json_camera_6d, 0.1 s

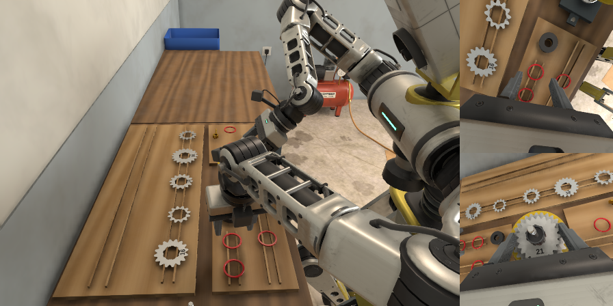R 31 2 791, -69 61 38, -4 -57 82, 86. L 8 149 628, -7 67 74, 98 -11 19, 55. Base. Camera 554, 1 -82 -57
{"right": {"position": [0.031, 0.002, 0.791], "rotation": [-0.718, -0.557, -0.416, -0.039, -0.565, 0.824], "gripper": 0.086}, "left": {"position": [0.008, 0.149, 0.628], "rotation": [-0.209, -0.737, 0.642, 0.976, -0.112, 0.189], "gripper": 0.055}, "base": [0.000, 0.000, 0.000]}

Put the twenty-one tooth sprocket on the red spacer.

{"right": {"position": [0.033, 0.003, 0.791], "rotation": [-0.718, -0.557, -0.416, -0.039, -0.565, 0.824], "gripper": 0.101}, "left": {"position": [0.006, 0.159, 0.641], "rotation": [-0.209, -0.737, 0.642, 0.976, -0.112, 0.188], "gripper": 0.055}, "base": [0.000, 0.000, 0.000]}
